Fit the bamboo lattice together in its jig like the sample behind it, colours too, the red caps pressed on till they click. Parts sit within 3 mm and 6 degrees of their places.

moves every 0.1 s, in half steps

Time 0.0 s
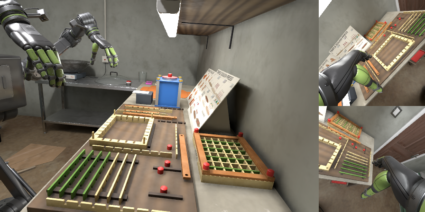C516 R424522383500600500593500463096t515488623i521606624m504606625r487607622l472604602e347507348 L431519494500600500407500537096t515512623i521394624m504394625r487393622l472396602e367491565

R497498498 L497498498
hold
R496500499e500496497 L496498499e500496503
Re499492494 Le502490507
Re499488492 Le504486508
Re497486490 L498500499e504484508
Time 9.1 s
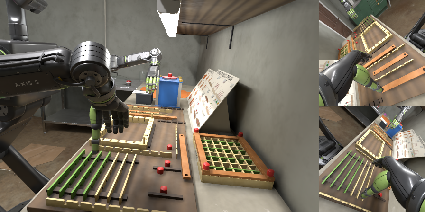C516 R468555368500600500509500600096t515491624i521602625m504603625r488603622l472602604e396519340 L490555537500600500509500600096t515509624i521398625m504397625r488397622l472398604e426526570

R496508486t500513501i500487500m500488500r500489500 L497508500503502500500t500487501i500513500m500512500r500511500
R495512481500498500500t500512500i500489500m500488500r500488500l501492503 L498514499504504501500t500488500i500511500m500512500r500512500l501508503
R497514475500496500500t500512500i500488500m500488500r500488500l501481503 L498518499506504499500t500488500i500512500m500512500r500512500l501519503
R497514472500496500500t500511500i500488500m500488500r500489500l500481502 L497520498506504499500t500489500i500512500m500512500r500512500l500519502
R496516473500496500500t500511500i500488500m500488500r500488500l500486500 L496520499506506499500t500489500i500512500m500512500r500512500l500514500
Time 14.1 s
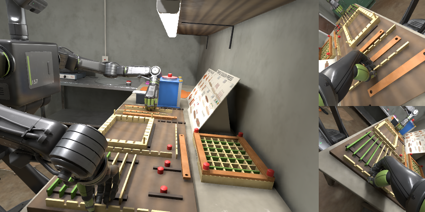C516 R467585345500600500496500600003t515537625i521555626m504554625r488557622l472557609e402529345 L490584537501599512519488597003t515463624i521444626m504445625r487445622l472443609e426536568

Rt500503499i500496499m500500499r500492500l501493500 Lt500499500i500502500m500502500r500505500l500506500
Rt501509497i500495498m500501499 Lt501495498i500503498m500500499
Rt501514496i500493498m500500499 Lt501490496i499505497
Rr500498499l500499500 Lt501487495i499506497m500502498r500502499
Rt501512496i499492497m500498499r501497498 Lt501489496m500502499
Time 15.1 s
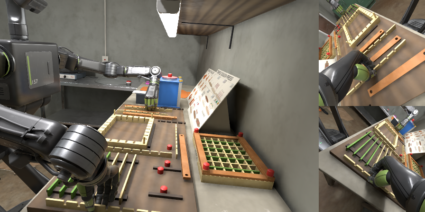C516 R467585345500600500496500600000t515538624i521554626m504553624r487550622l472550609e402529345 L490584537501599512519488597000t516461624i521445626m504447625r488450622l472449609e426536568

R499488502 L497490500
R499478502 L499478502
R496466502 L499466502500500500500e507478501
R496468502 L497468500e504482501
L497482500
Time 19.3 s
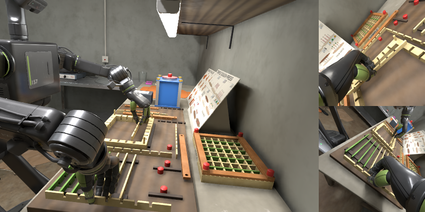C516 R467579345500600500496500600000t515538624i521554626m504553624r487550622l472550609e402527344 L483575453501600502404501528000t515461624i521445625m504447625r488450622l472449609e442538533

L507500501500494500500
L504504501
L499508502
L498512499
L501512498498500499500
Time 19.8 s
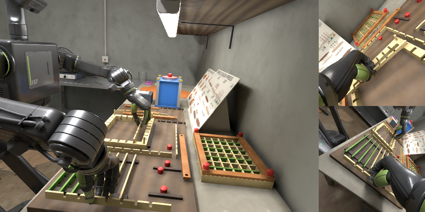C516 R467579345500600500496500600000t515538624i521554626m504553624r487550622l472550609e402527344 L485577452501600502403501525000t515461624i521445625m504447625r488450622l472449609e442539532

L500510500497500500500
L498506503497500500500
L495504503496500499500
L495504503496500499500
L498508503
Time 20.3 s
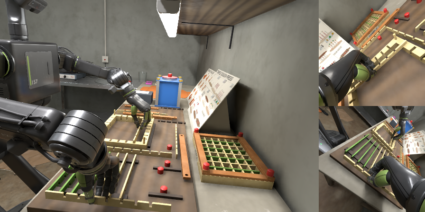C516 R467579345500600500496500600000t515538624i521554626m504553624r487550622l472550609e402527344 L484579452501600499403502525000t515461624i521445625m504447625r487450622l472449609e441541533

L500510503
L500506503
L499500502
hold
hold
R499482517500506500500 L498502503t499495499i499504499r500501500
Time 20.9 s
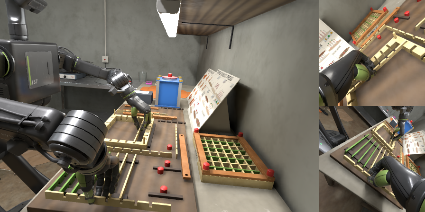C516 R467579345500600500497500600000t515538624i521554626m504553624r487550622l472550609e402527344 L485581452501600499403502525000t515461624i521445625m504447625r487450622l472449609e441542533

R500470538500514500500 L498506503t499500500i500501500m500501500r500501500
R503474569498526499500e462488474 L498504503t500502500i500498500m500498500r500498500l500498500
R507484597498536499500 Lt500504500i500496500m500495500r500495500l500495500
R508488619501544498500 L499488502t500506499i500493499m500490500r500486501l500490500
R511490627501548498500 L499470504502502501500t500505500i500494500m500489501r500489500l500489500
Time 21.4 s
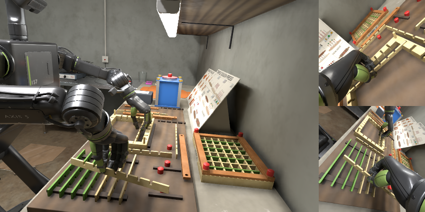C516 R469574369500600499527501596000t515538624i521554626m504553624r487550622l472550609e392525338 L485580452501600499403501526012t515467624i521439625m504440624r487441623l472441609e441542533

R510492628503548500500 L498464519500510500500m500493501r500493499
R510494628501548498500e503494500 L497468539500522500500i500499500m500499500l500495500e494478549
R512494630501550498500e519490508 L496476566500538500500m500501500r500499500e482476580
R510492631501550498500e535490517 L495480586499552502500e467484599
R509494630501548498500e550492527 L495484599500560503500e456484603
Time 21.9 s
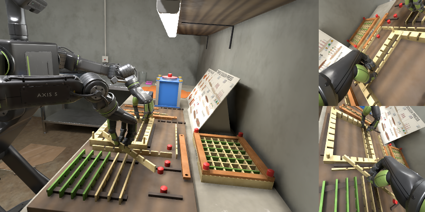C516 R472573404500600499567500574000t515538624i521554626m504553624r487550622l472550609e395523339 L484573468501600499417501556017t515469624i521437625m504437625r487437622l472434609e437537550

R510496628501548498500 L494484603502564501500
R510498626501550498500 L495482606500564500500
R511498624501550498500 L495486606499564502500
R511496627501550498500 L495490606500566500500
R511496624501550498500e590502605 L493494602500566500500
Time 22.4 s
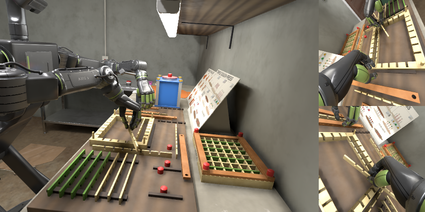C516 R475572439500600500593500537000t515538624i521554626m504553624r487550622l472550609e416524356 L483570497501600500464501593017t515469624i521437625m504437625r487437622l472434609e424533570

R511498614501546498500e579498612 L494498595500562500500
R510500600501540498500 L493496582500554500500
R504504578501532498500 L493494563500544500500
R502510555501522498500 L494496546502532501500
R500510528500512497500 L496498525502520501500
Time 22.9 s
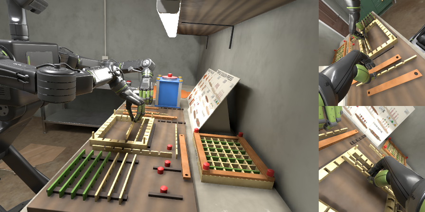C516 R477574461501600500600499508000t515538624i521554626m504553624r487550622l472550609e431525382 L482570516500600499504501600017t515469624i521437625m504437625r487437622l472434609e421533573

R498506512500506500500 L497498510503510500500
R499502502
hold
L498498499500500500500
hold
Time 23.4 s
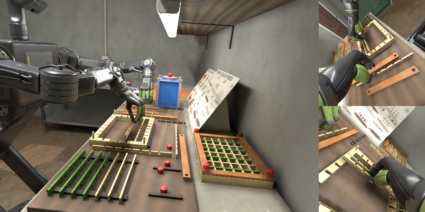C516 R477575462501600500600499506000t515538624i521554626m504553624r487550622l472550609e432526385 L482570517500600499507501600017t515469624i521437625m504437625r487437622l472434609e422533573

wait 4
R498498496 L497496495
hold
L498498496
R497498498
hold
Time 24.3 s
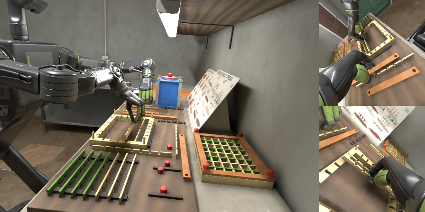C516 R477575462501600500600499506000t515538624i521554626m504553624r487550622l472550609e432526384 L482570516500600499507501600017t515469624i521437625m504437625r487437622l472434609e422533573

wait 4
R500496500
R503496502498502499500
R500502503t499512496
R499508502
R500512500
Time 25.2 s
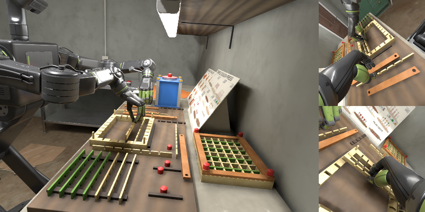C516 R478576463501600499600499505000t515538624i521554626m504553624r487550622l472550609e432526386 L482570516500600499507501600017t515469624i521437625m504437625r487437622l472434609e422533573

R500512500
R497510500503500500500
R496506499
R495502496503500500500
R495502496506500499500
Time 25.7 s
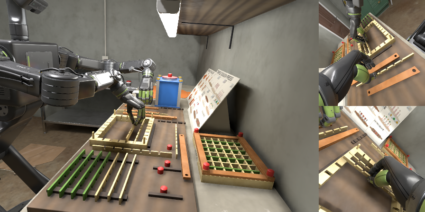C516 R478579463501600501600499505000t515538624i521554626m504553624r487550622l472550609e432528385 L482570516500600499507501600017t515469624i521437625m504437625r487437622l472434609e422533573

R498508496503500500500
R500512497
R498508499
hold
hold
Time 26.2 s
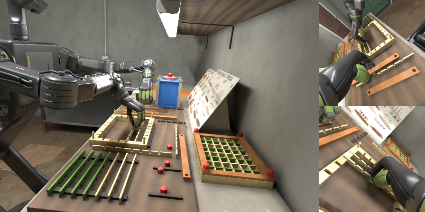C516 R478581463501600502600499505000t515538624i521554626m504553624r487550622l472550609e431530385 L482570516500600499507501600017t515469624i521437625m504437625r487437622l472434609e422533573

hold
R498500499t500506498i500496499m500499500r500499500 L497502498493504499500t500498499r500502500l501502500
R498504499t500499500i500499500m500499500r500500501 L497510500483508499500t501493498i500503499m500501500
R498506499t500498500i500502500m500502500r500502500l500502500 L498518503474512500500t500499500i499500500m500499500
R498500499t500496500i500504500m500505500r500504499l500505500 L496522505472516500500t500496500i500502500m500501500l500501500
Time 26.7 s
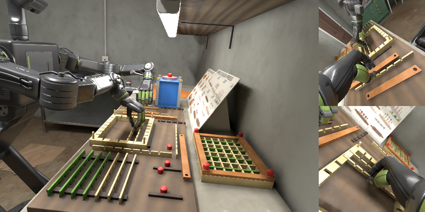C516 R478582463502600502600498505003t515536625i521555626m504553624r487551622l472551609e431530385 L482573516500599485514515598013t515465623i521438625m504437625r487439622l473436609e421536573

R498484499t500493499i500513500m500510500r500513500l500513500e503484502 L496526502479512501500t500494498i500503499
R499468494500498500500i500508499m500512501r500511500 L497528500489506501500t501491497i500505498m500503499
R504466483500486500500t500497500i500504499m500506501l500507500 L498520499t500503501i500499500m500499500
R509472463500474500500i500499500m500501501l500504500 L497508498t500502501i500499501m500499500
R516476441500460500500i500499500 Lt500498500i500501500m500501500
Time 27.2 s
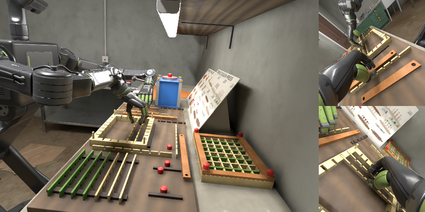C516 R480576457501600502598499519019t515530624i521564626m504564625r487563622l472564609e430526379 L481578516498597477519523596008t516462623i521440625m504438625r487439622l473437609e420540572

R522480428500448500500 L497498498t501493498i500503499
R525482418499438502500 Lt499506502i500498501m500501501
R527480414499434502500e462478436
R528480417500436500500e471482456 Lt499508502
R525480420498440499500
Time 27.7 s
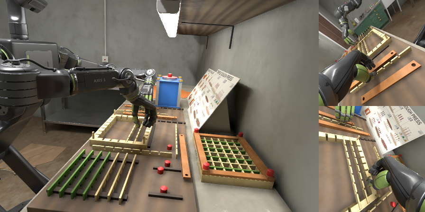C516 R487571438500600501576499565018t515530624i521563625m504563625r487563622l472565609e420522361 L481578516498597477518523596012t515466624i521439625m504439625r487439622l473437609e420540572

R524486422498440499500
R524490422500440500500 L498500499500502500500
R523490423500440500500
R522494428498442499500
R519502438498450499500
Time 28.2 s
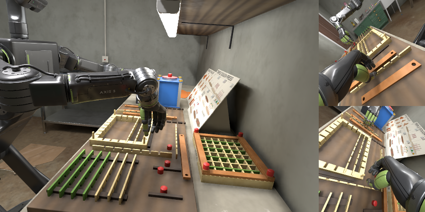C516 R495569415500600501526499597018t515530624i521563625m504563625r487563622l472565609e421525363 L482578516498597477519523595013t515467624i521439625m504439625r487439622l473437609e420539572

R514506450498460499500
R509506466498472499500
R504504483500486500500
R499502492500494500500
hold
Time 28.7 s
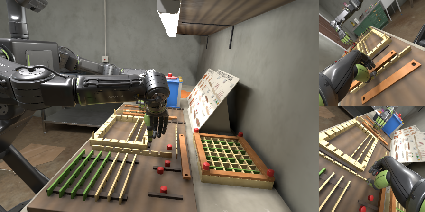C516 R497570409500600501508499600018t515530624i521563625m504563625r487563622l472565609e425525369 L482578516498597477519523595013t515467624i521439625m504439625r487439622l473437609e420539572

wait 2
L498500499
L500504500
L499512502
L497518500
L496518499
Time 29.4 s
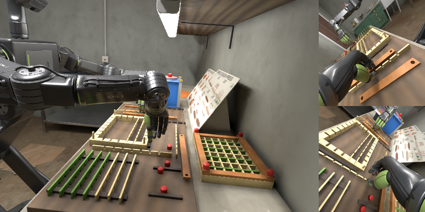C516 R497570409500600501508499600018t515530624i521563625m504563625r487563622l472565609e425525370 L482581517498597477519523595013t515467624i521439625m504439625r487439622l473437609e420540571

L497516498
L498508499
hold
hold
hold
Lt500495500i500505500m500504501r500505500l500505500
